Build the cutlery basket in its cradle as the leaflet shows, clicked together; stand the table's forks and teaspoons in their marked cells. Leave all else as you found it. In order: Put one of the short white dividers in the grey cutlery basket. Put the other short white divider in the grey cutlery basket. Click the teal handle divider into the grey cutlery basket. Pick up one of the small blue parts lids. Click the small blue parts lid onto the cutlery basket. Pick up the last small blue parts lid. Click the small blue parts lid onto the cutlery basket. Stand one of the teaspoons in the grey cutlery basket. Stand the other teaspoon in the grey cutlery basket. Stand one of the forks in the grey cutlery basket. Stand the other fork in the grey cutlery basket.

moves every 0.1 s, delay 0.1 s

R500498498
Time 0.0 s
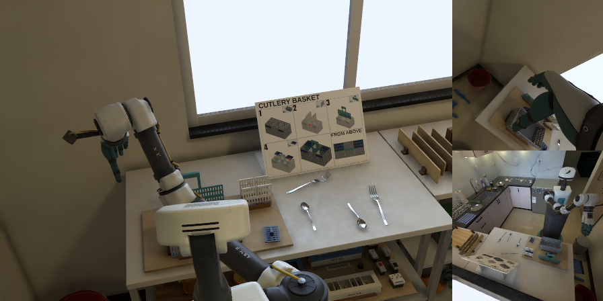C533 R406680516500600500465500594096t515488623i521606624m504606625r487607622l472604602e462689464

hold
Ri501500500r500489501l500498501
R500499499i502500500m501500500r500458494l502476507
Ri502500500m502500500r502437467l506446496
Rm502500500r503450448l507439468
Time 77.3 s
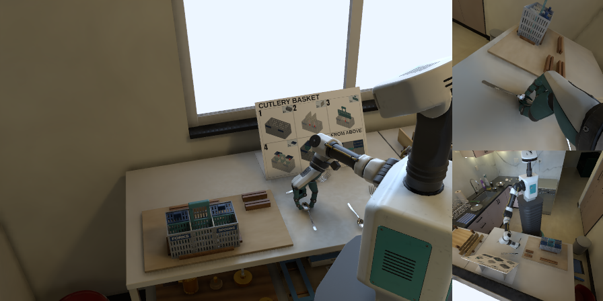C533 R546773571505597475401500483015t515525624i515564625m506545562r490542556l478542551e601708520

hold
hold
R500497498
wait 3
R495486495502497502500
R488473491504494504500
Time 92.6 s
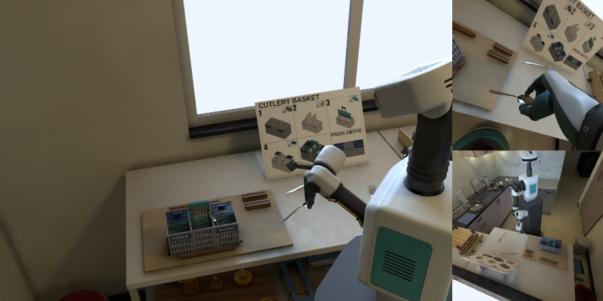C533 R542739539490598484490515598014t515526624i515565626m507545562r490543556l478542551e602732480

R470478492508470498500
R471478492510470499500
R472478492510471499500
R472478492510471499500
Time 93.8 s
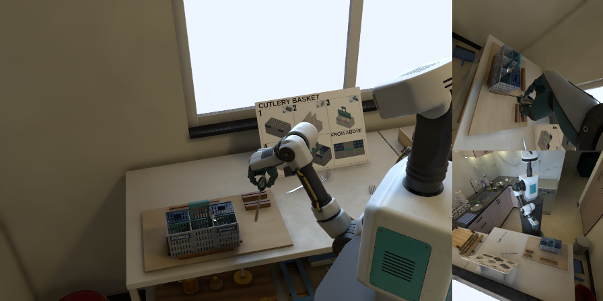C533 R505714533496597523402492518014t515526625i515565626m507545562r490543556l478542551e563726478

R472490496512471502500t502519495i503482494
R472492497512472503500t502520494
R472495498512472504500
R472498499512472504500
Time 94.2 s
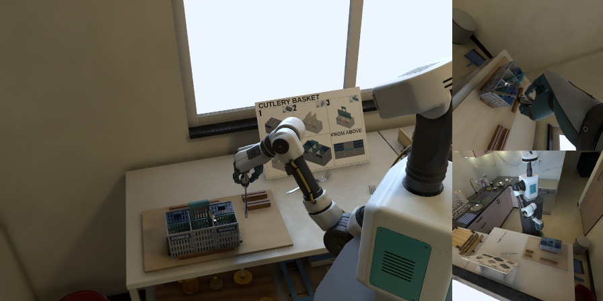C533 R493710532482592535404490475013t515526624i516564625m507545562r490543556l478542551e559722482

R471499500513472505500
R473500501513472505500
R477500502512474504500
R482501504511477504500
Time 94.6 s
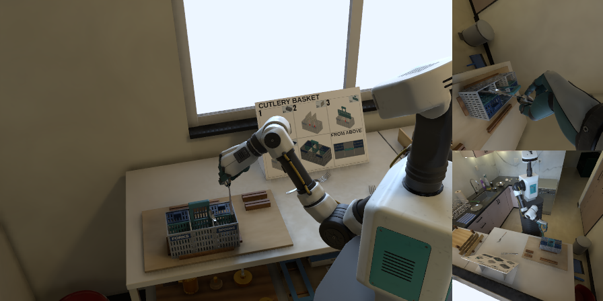C533 R480710533461583539423494437013t515527624i516564625m507545562r490543556l478542551e557719488

R492504505508483503500
R500505505505489502500
R503503503502494501500t502517496i502484495
Rt501511497i501490497r499501500
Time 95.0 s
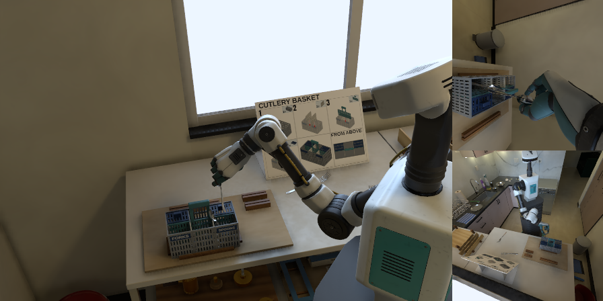C533 R475712536448577537442500419013t515527624i516564625m507545562r490543556l478542551e558717494

Rt501509498i501491498
hold
R500499498
hold
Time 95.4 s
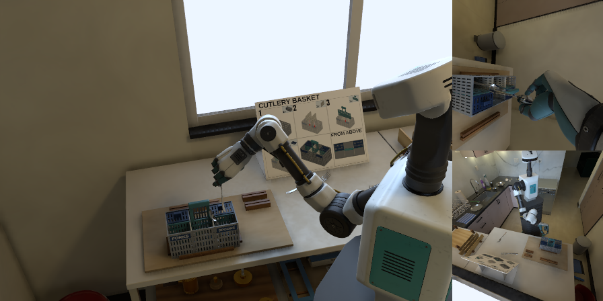C533 R475712536447577536443500418014t516526624i515565626m507545562r490543556l478542551e559717495

R502499498
R502499497
hold
hold
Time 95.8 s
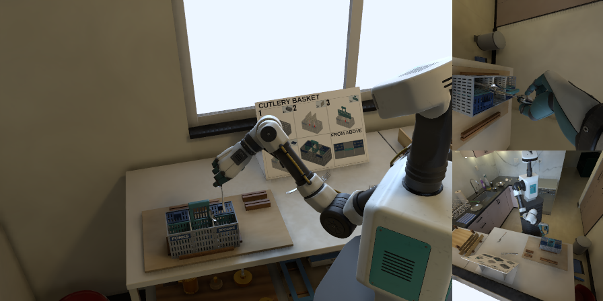C533 R476712536447577536443500418014t516526624i515565626m507545562r490543556l478542551e559717495

hold
R502500499502504499500
R503503500503508499500
R503507499504510499500
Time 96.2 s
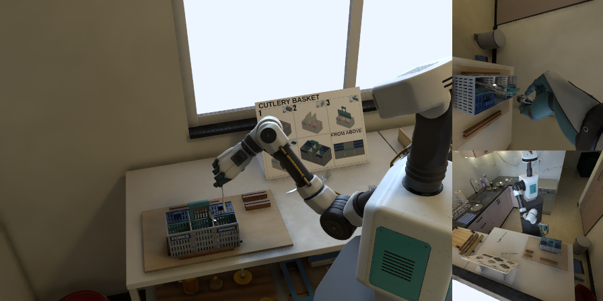C533 R476713536449577539440502420014t516526624i515565626m507545562r490543556l478542551e559718494

R504511499504510498500
R504520497502507499500
R504528496
R504534496
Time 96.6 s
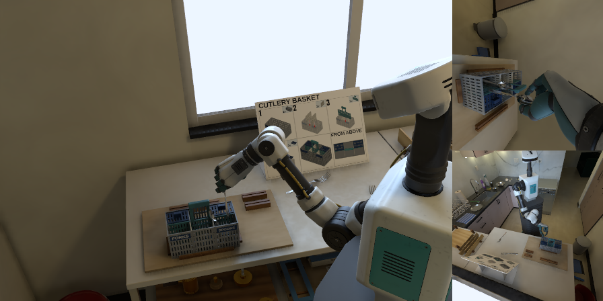C533 R478720536455576548431505427014t516526624i515565626m507545562r490543556l478542551e559721486

R504534496
R504533495
R504533495
R503527495
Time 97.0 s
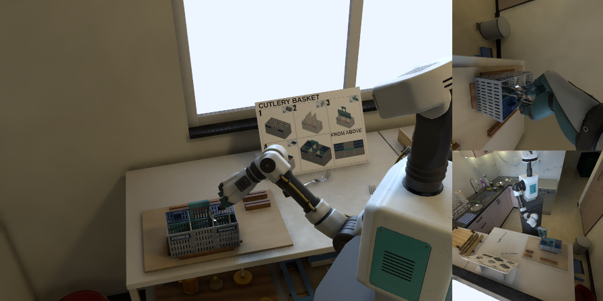C533 R479735535455576548431505427014t516526624i515565626m507545562r490543556l478542551e566726481

R502519496
R501509498
hold
hold
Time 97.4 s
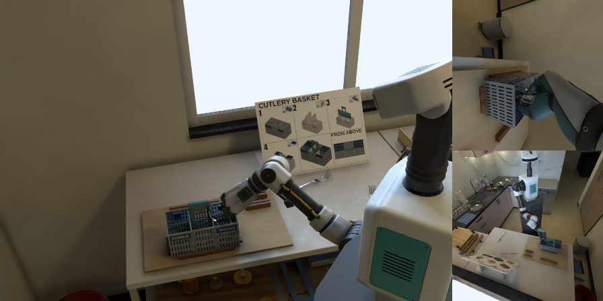C533 R480743534455576548432505427014t516526624i515565626m507545562r490543556l478542551e569728478

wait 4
R500497499
hold
Rt499509498
hold
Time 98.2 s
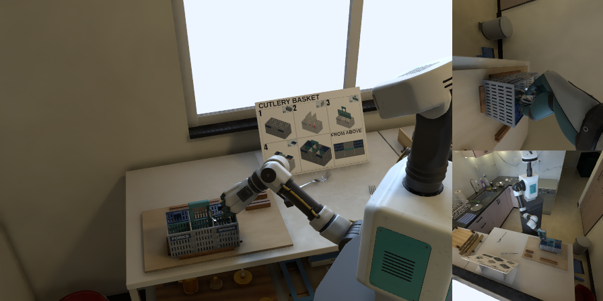C533 R480742534455576548432505427014t516526624i515565626m507545562r490543556l478542551e569728478

Rt500507498i501493498
Rt500502500i500498500
R500498498t501499500i500501500
Rt501497500i500503500
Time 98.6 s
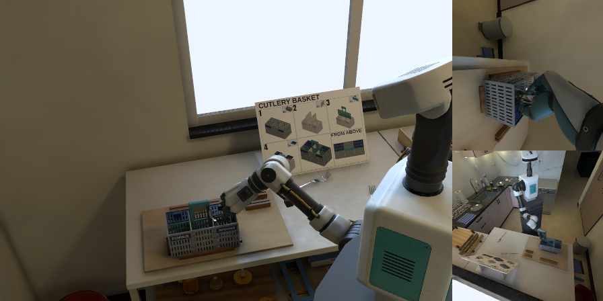C533 R480742534455576548432505427015t515526624i515565626m507545562r490543556l478542551e569728478

Rt501495500i500505500
Rt500495500i500507500m500499505r500498503l501498502
Rt499498500i500504500m500498507r500499503l500499503
Rm500499508r500498506l501498505
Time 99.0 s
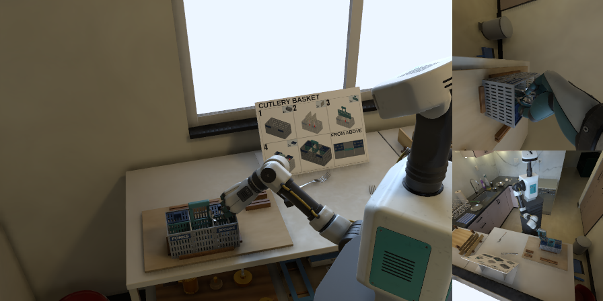C533 R480742534455576548431505427022t516521625i515571626m507545563r490543557l478542551e569728478

Rm500500506r500499504l500499503
R501498498t500501500m500500505l501498503
Rm500500502r500500502l501499503
R501497498m500500502r500500502
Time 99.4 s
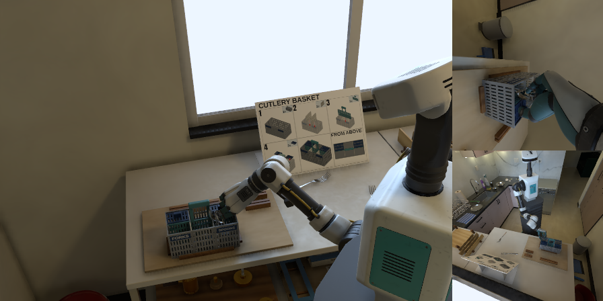C533 R480742534455576548432505427022t515521624i515573626m507543573r490541562l478539556e569728478

R501496498r500500502
R504489494r500500502l500500501
R507482491
R508480491
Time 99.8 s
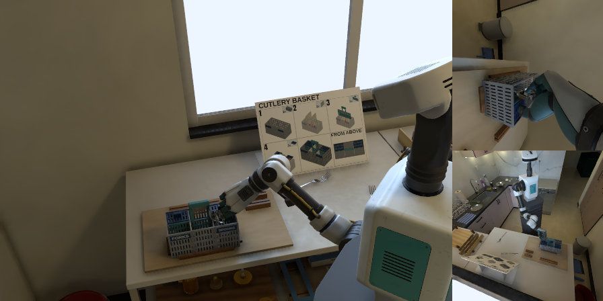C533 R481740533455576548432505427022t515521624i515573626m507543574r490541565l479539559e569728478

R507484492r500500501
R504491495
hold
hold
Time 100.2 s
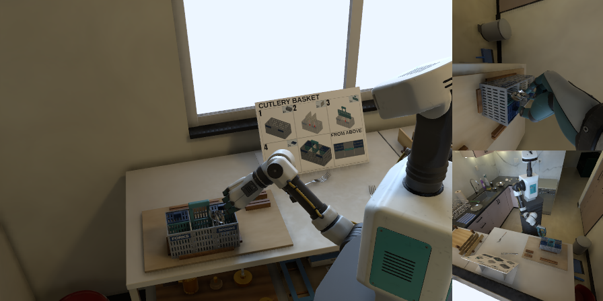C533 R484734530455576548431505427022t515521624i515573626m507543574r490541566l479539559e569728476

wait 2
Rt500499500i500501500
Rt500492501i500509501
Rt500480502i500521501
Rt500472499i500528498
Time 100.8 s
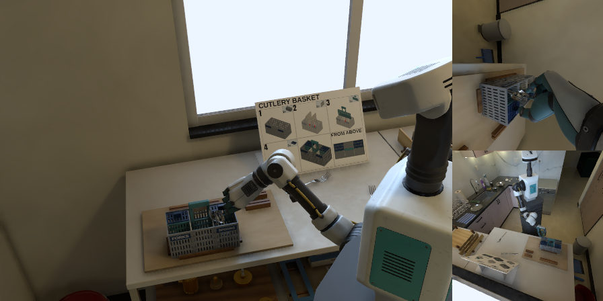C533 R484734530455576548431505427025t515519625i515575626m507543574r490541566l479539559e569728477

Rt500475497i500523496
hold
hold
hold
